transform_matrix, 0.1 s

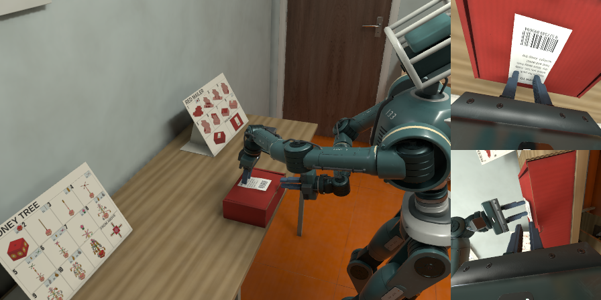R 445 -15 892, 99 0 -17, -17 -1 -99, 14. L 596 -18 877, 19 0 -98, 1 100 0, 30. Base. Camera 137 1234 1763, 35 -80 -49, -92 -38 -3
right matrix: -0.004 -0.171 0.985 0.445 -1.000 -0.005 -0.004 -0.015 0.006 -0.985 -0.171 0.892; gripper: 0.014
left matrix: -0.983 0.011 0.186 0.596 0.011 1.000 -0.001 -0.018 -0.186 0.001 -0.983 0.877; gripper: 0.030
base: 0.000 0.000 0.000

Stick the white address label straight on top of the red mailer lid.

right matrix: -0.004 -0.193 0.981 0.443 -1.000 -0.005 -0.005 -0.023 0.006 -0.981 -0.193 0.896
left matrix: -0.983 0.011 0.184 0.595 0.011 1.000 -0.001 -0.018 -0.184 0.001 -0.983 0.876
